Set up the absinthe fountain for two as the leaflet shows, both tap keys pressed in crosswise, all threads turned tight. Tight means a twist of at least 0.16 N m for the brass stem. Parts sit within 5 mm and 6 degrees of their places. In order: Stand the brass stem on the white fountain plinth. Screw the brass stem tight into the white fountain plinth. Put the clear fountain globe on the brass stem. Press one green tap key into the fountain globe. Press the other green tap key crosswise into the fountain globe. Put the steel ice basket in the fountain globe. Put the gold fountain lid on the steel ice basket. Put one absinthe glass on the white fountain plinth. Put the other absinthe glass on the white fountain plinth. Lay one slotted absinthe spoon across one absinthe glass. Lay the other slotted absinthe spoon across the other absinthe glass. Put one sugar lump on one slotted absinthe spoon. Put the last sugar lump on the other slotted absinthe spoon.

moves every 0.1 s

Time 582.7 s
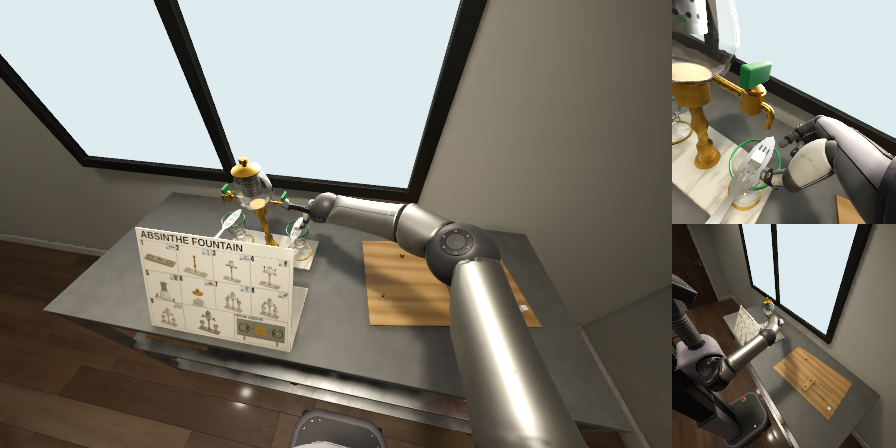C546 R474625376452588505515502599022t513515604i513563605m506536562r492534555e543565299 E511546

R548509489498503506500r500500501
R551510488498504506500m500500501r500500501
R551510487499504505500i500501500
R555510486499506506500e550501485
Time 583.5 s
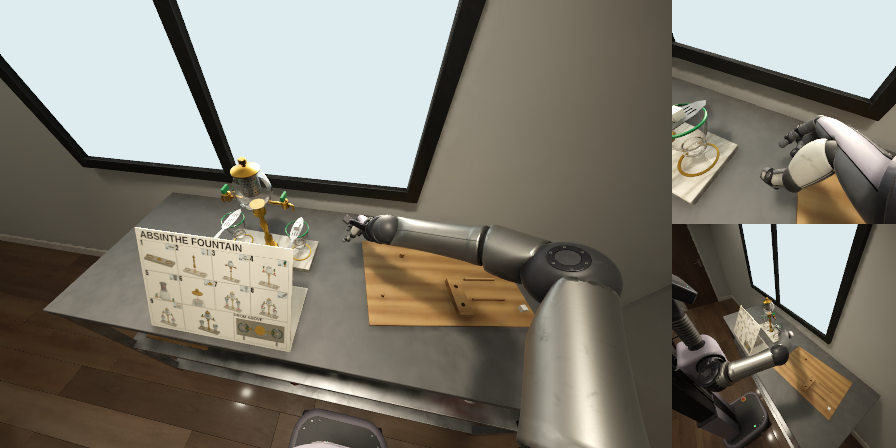C546 R508632369442581510526507596022t513515604i513563605m505536562r492534555e573564291 E511546

R552511484499509504500
R553511483500509503500
R554511482500510503500
R555511481500511502500
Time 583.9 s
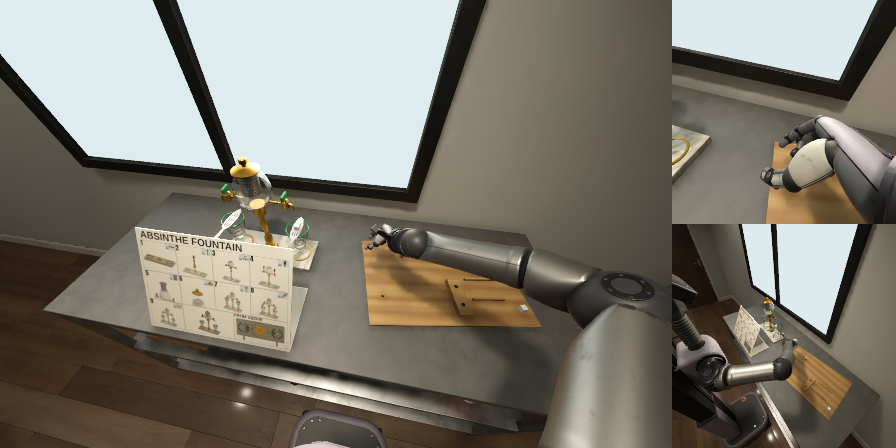C546 R525635364440579515535509593022t513515604i513563605m505536562r492534555e586568282 E511546

R556511480500512502500
R560513478501514502500
R564514476501515501500e533517457
R566514474501516501500e531518454
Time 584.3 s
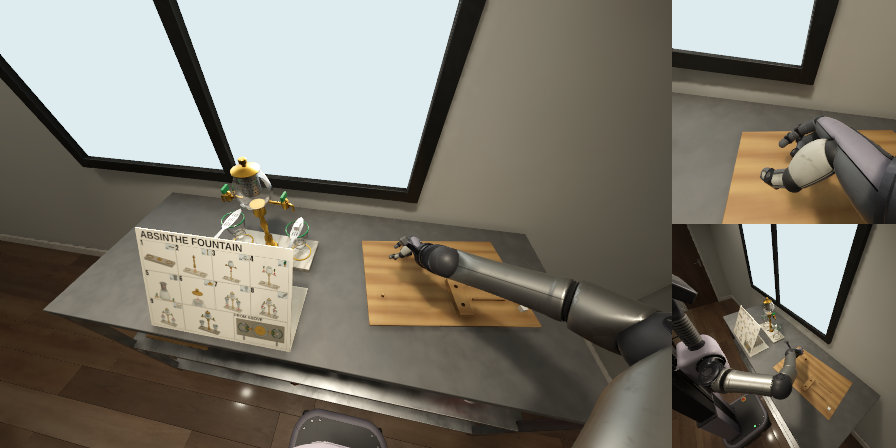C546 R547640357442577526550509586022t513515604i513563605m505536562r492534555e597572270 E511546

R565513474501517500500
R562512474501517499500
R559512475500516499500
R557511475500516499500
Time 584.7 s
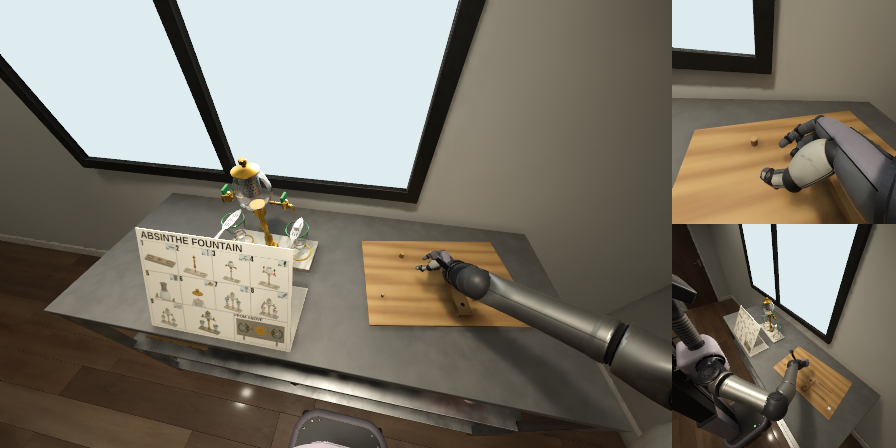C546 R565644351447577536564508577022t513515604i513563605m505536562r492534555e604577257 E511546

R555510475500516499500
R555510475500516498500
R555509474500516498500
R558510473500517497500
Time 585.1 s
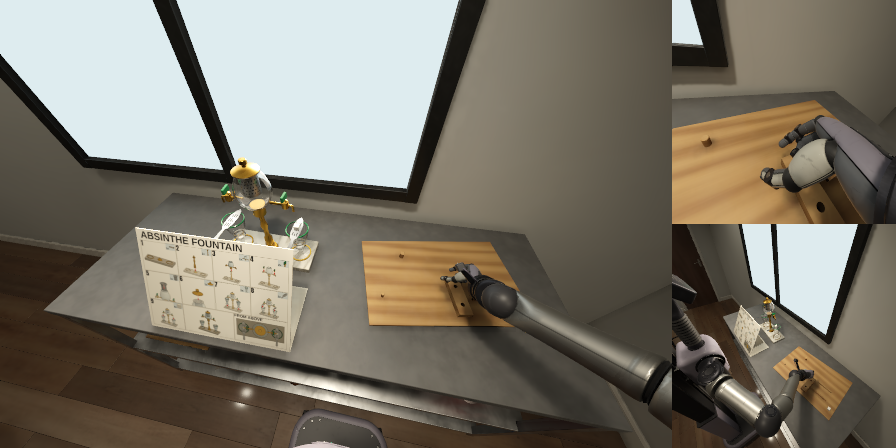C546 R586648342456578545577507563022t513515604i513563605m505536562r492534555e608578246 E511546

R561510471499518497500
R563510470499519497500
R563509469499519497500
R560508471499518497500
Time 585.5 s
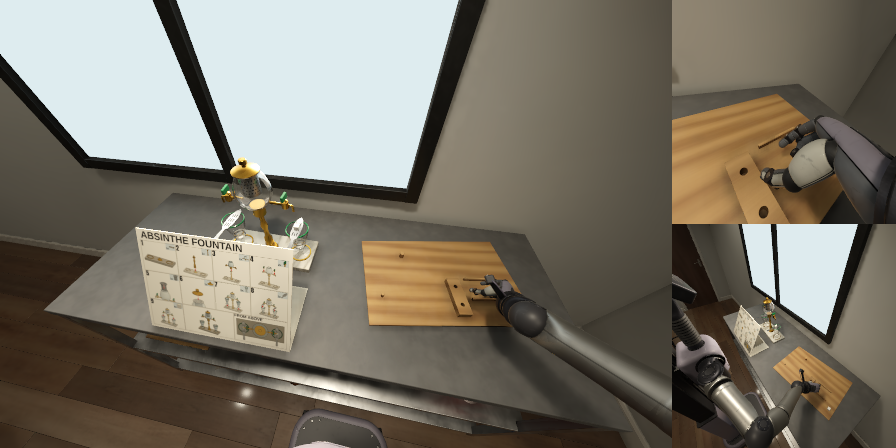C546 R606651333469579552589505546022t513515604i513563605m505536562r492534555e609579236 E511546

R556507472499516497500
R553506474498515497500
R552506474498515497500
R554506473498515497500
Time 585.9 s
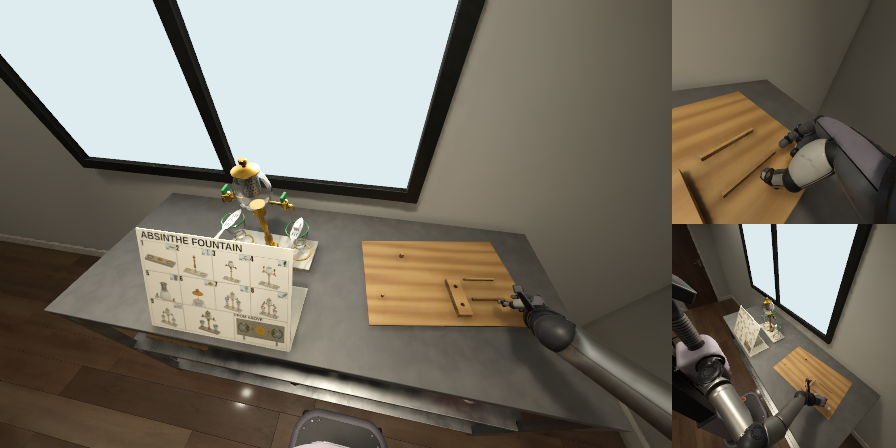C546 R624654325480581555595503530022t513515604i513563605m505536562r492534555e609580229 E511546

R554505472498515497500
R548504475498513497500
R539503480498510497500
R524502487499507498500
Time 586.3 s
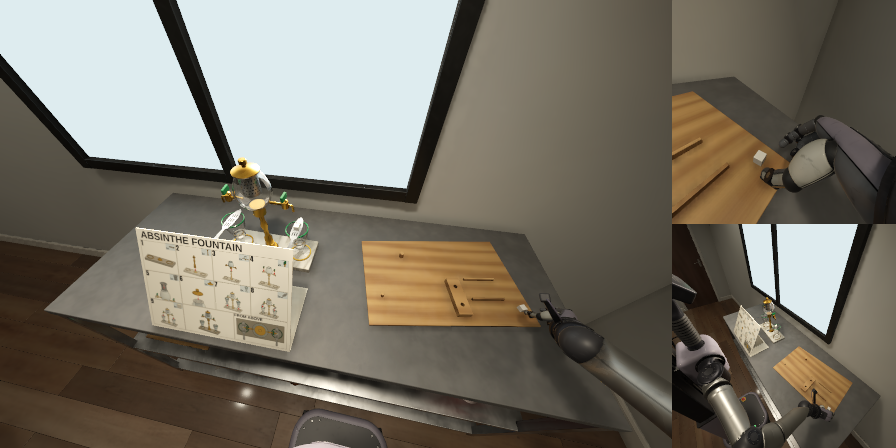C546 R640655317490583556599501517022t513515604i513563605m505536562r492534555e609580226 E511546

R512500494
hold
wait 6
R499499501
hold
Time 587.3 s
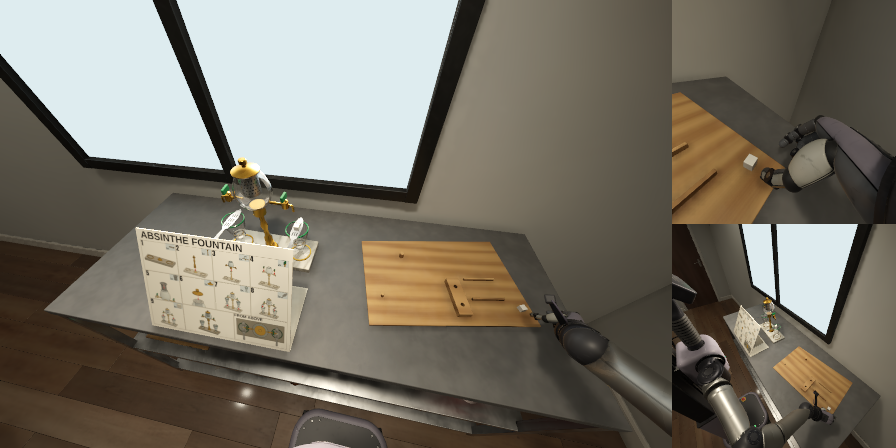C546 R642655316492583556599500514022t513515604i513563605m505536562r492534555e609580226 E511546

R499499501
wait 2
R498506506500499500500
R498513513500498500500e499503518
R497520517500497500500
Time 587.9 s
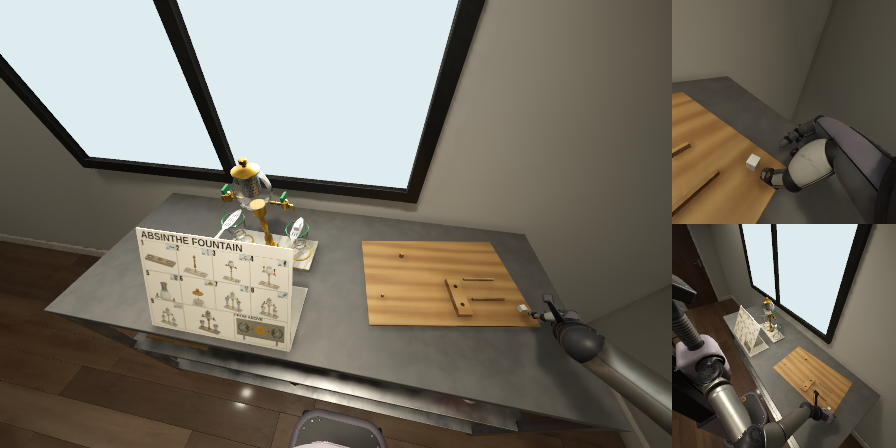C546 R642656318492583556599500515022t513515604i513563605m505536562r492534555e609580229 E511546

R497523519
R496522518
R496520515
R497514510
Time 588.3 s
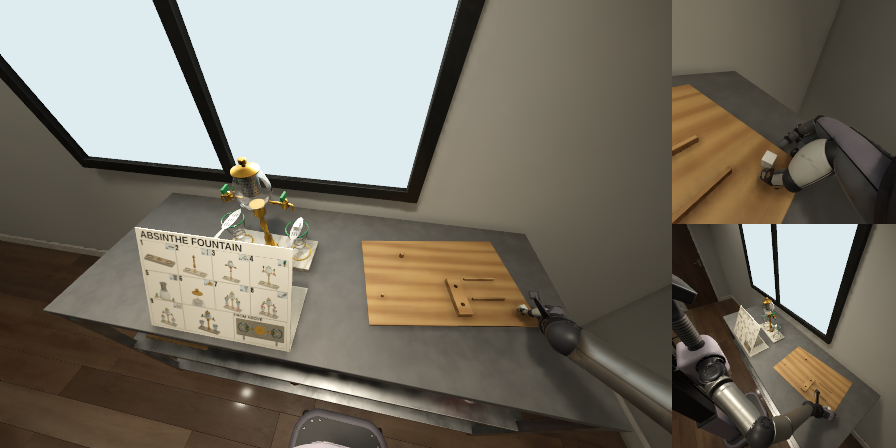C546 R641664324490583555599500517022t513515604i513563605m505536562r492534555e609582237 E511546

hold
hold
Rt500504500i500496500
Rt500512500i500488500
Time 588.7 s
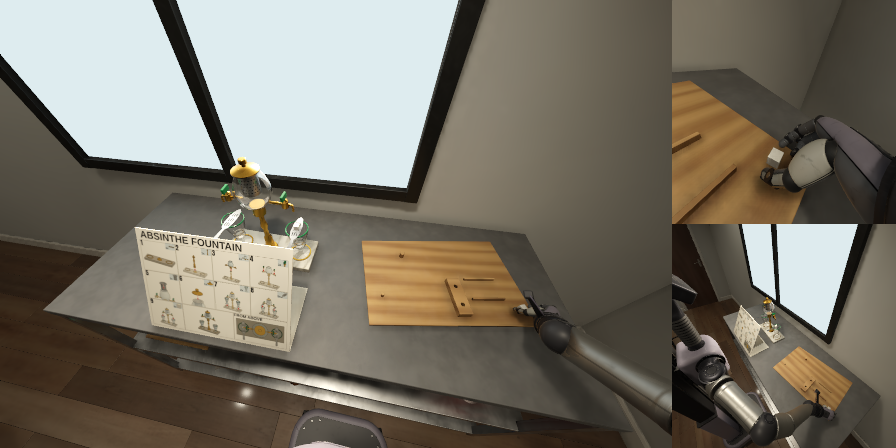C546 R641666325490583555599500517021t513516604i513563605m505536562r492534555e608583240 E511546

hold
Rt500511500i501489500
Rt500503499i500496499
Rt500506498i501493498m500500498r500500498
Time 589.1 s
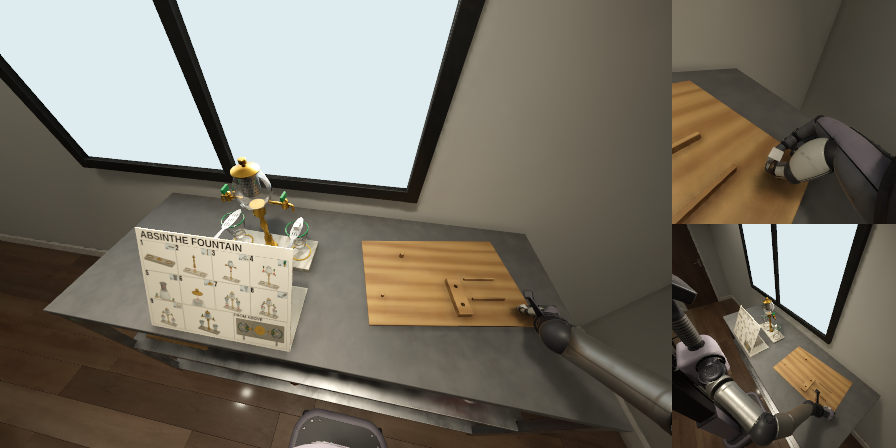C546 R641666325490583555599500517005t513526605i513552606m505536562r492534555e608583240 E511546

Rm500500497
Rt500508498i501493498r500500497
Rm500500497
Rt501507498m500500497r500500498
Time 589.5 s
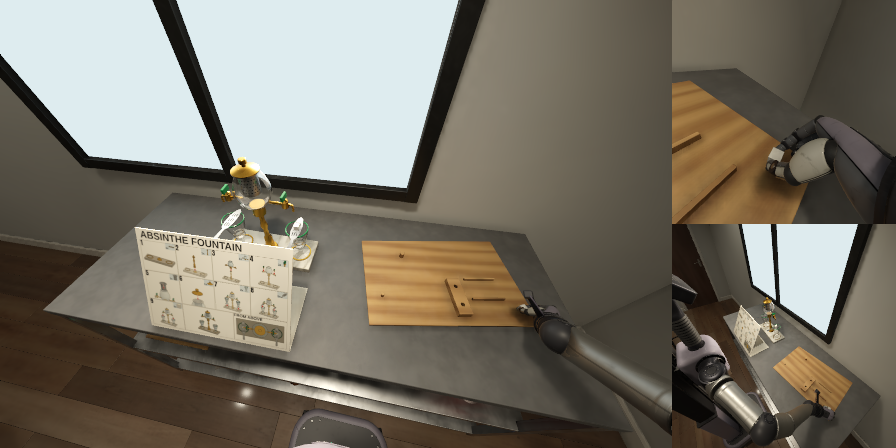C546 R641666325490583555599500517004t512527604i513551605m505537559r492534553e608583240 E511546

Rr500500498
hold
Rm500500497r500500498
hold
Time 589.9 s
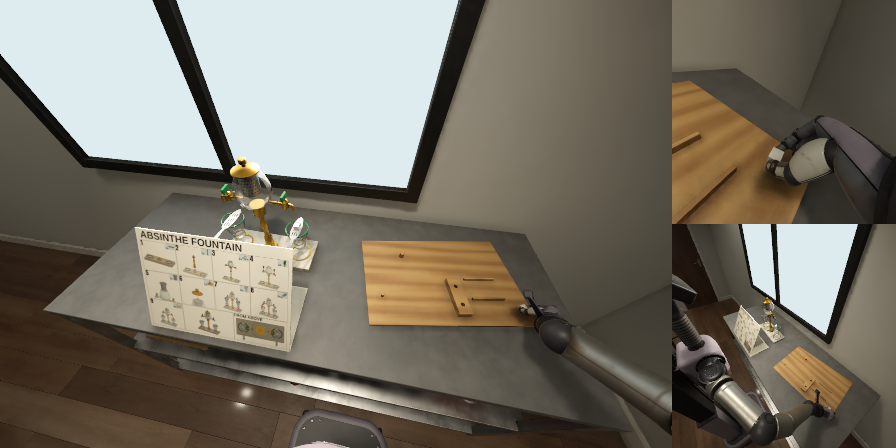C546 R641666325490583555599500517004t513527604i513551605m506537556r492534551e608583240 E511546

hold
R498490500m500501499r500501499
R497481499
R492470497499499500500
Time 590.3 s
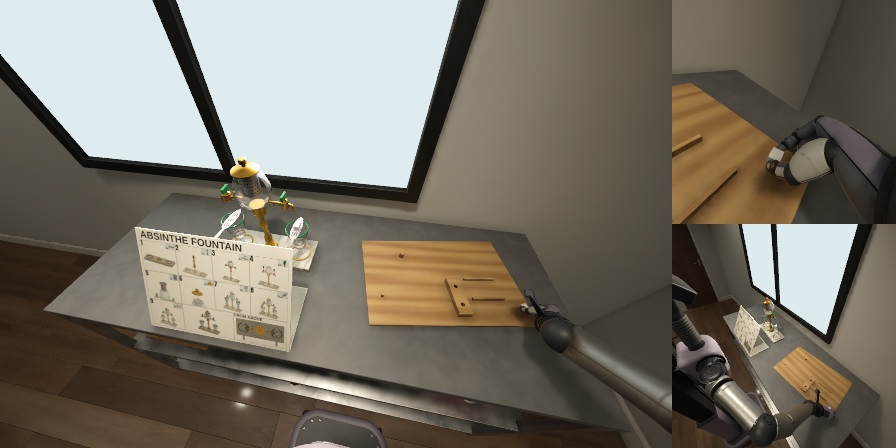C546 R640665325490583555599500517005t513527604i513551605m506537554r492534549e609582239 E511546

R486463495499497500500
R480456493499496499500
R476453492498496499500
R474453493498496500500
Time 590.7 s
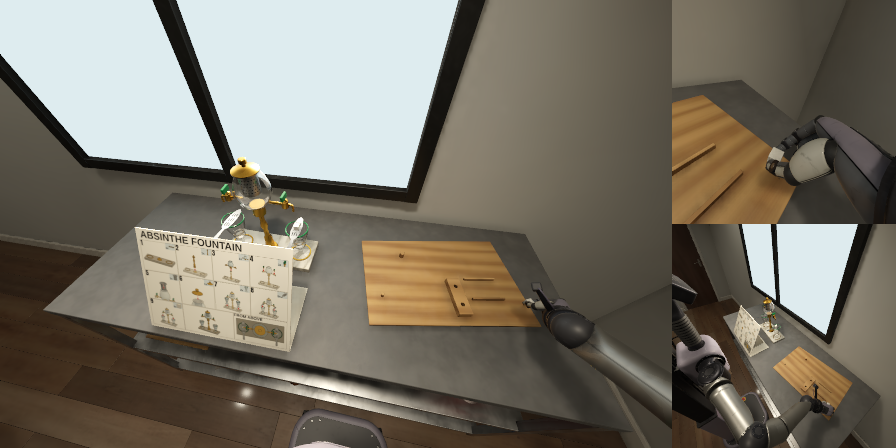C546 R635651323489583554598499520005t513527604i513551605m506538554r492535549e609579229 E511546

R474455493498496500500
R473456494
R473456494498497500500
R473458495
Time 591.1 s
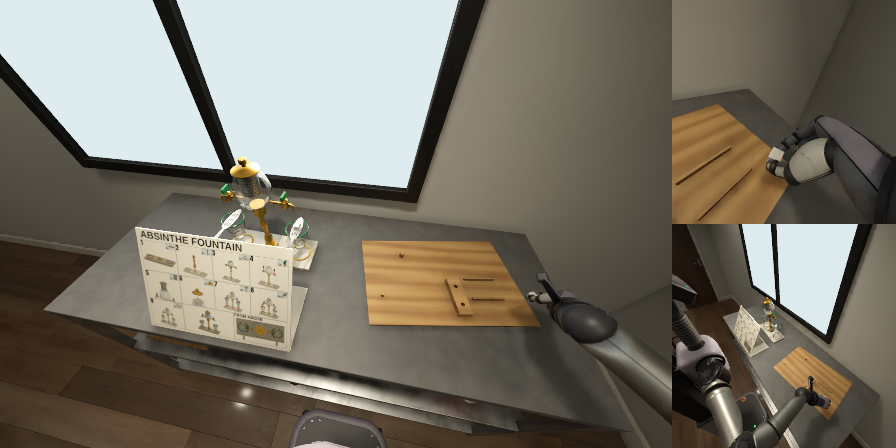C546 R627637321488584552597500523005t513527604i513551605m506538554r492535549e608580220 E511546

R474460496
R472462497498499499500
R471461498498500499500
R470462498
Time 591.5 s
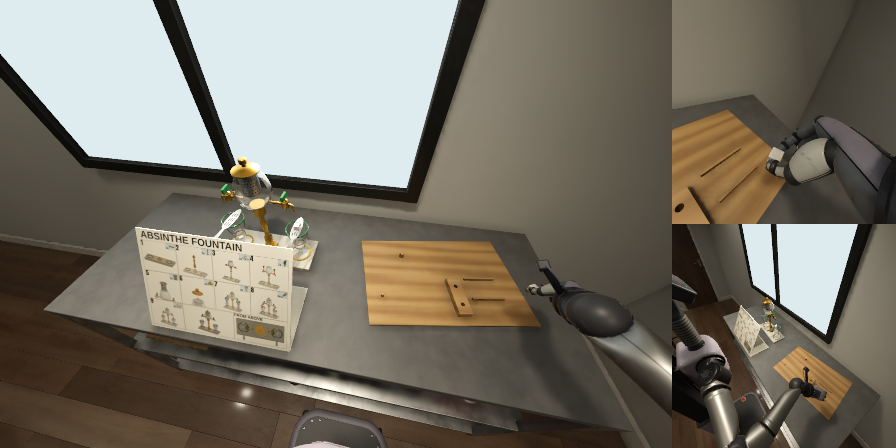C546 R620626320487585551597500524005t513527604i513551605m506538554r492535549e608580217 E511546

R469462499498502500500
R466460501498503500500
R461458503498505500500
R459460505498507500500
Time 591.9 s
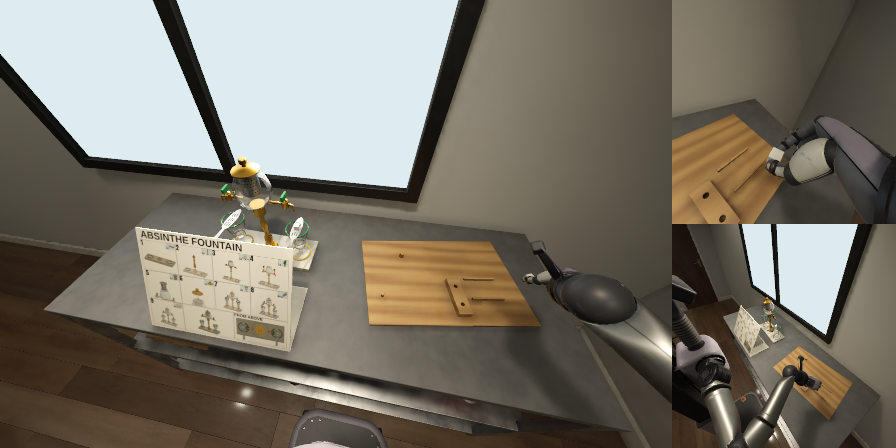C546 R609612320489586549598500521005t513527604i513551605m506538554r492535549e608579219 E511546

R459464507498509499500
R458469512498513499500
R457473516499516500500e498475557
R461480518499517500500
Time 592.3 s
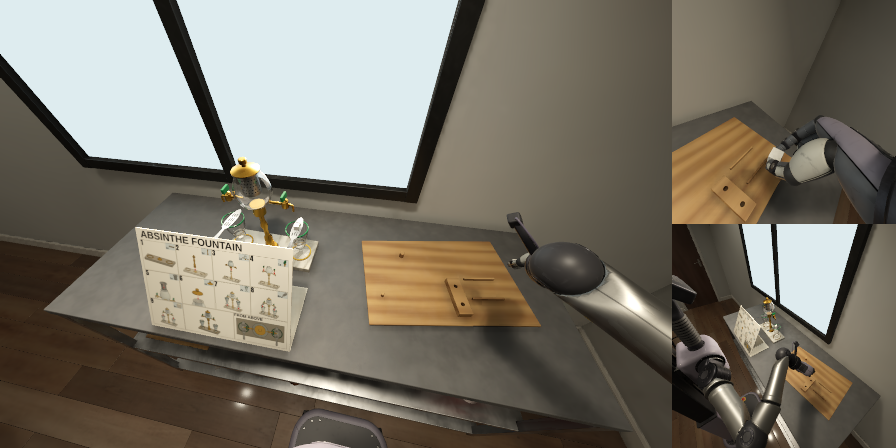C546 R596601323496587549600500509005t513527604i513551605m506538554r492535549e609572233 E511546

R468488517500515500500
R480494512500510500500
R489497506
hold
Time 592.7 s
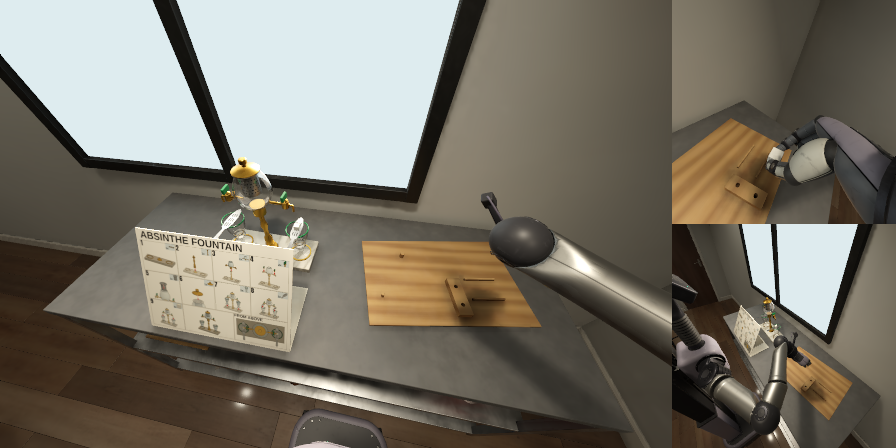C546 R589599327502587549600500495005t513527604i513551605m506538554r492535549e607567245 E511546

hold
hold
B500501501
B498508506
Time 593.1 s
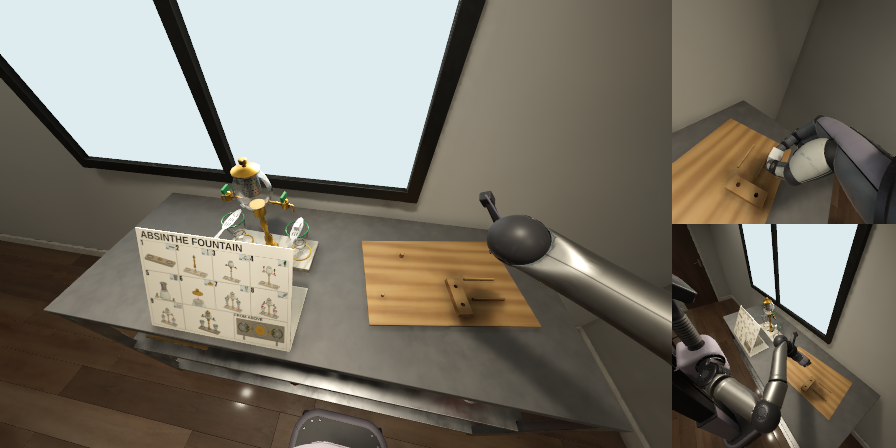C546 R588599327502587549600500495005t513527604i513551605m506538554r492535549e607567246 E511546

B496522516
B493538526
B490549534
B489554538
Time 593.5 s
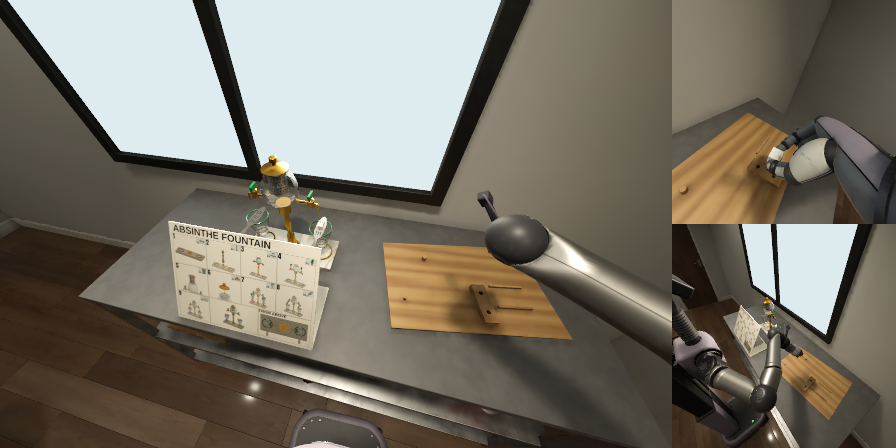C546 R587599327502587548600500495005t513527604i513551605m506538554r492535549e606567246 E511546

B489552537
B490545533
B493534525
B497519514
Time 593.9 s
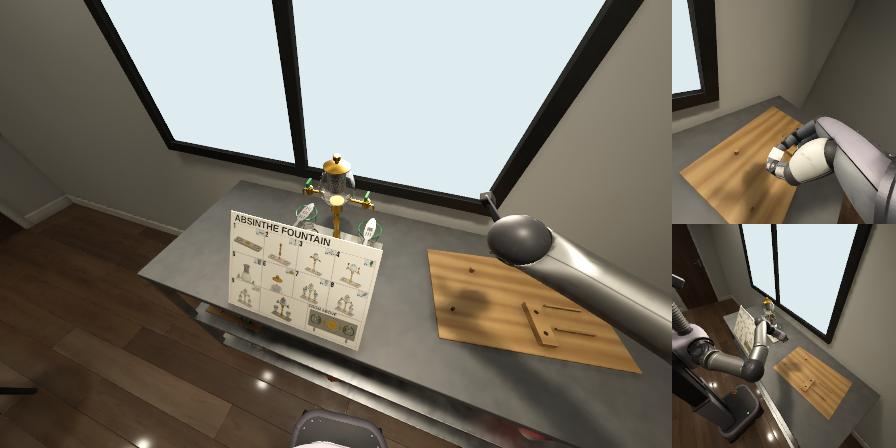C546 R589598327503587549600500495005t513527604i513551605m506538554r492535549e609567246 E511546

B499510507
B501515511
B502530522
B502544532
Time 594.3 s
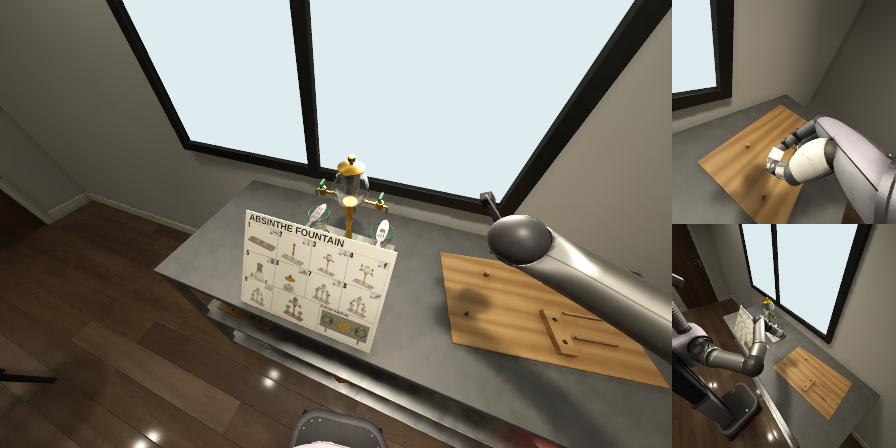C546 R588599327502587549600501495005t513527604i513551605m506538554r492535549e602567249 E511546

B502553538
B503555539
B503551536
B502540529
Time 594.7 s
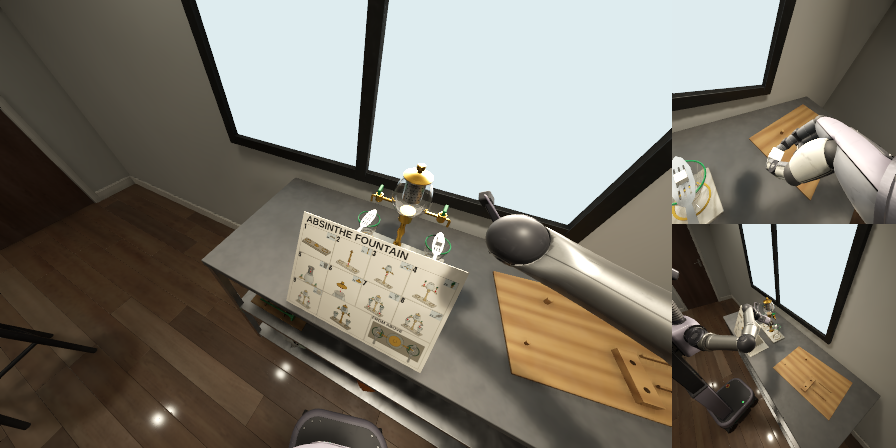C546 R588598327503587548600500495005t513527604i513551605m506538554r492535549e606567247 E511546

B501525518
B501511508
B503511509
B507523517
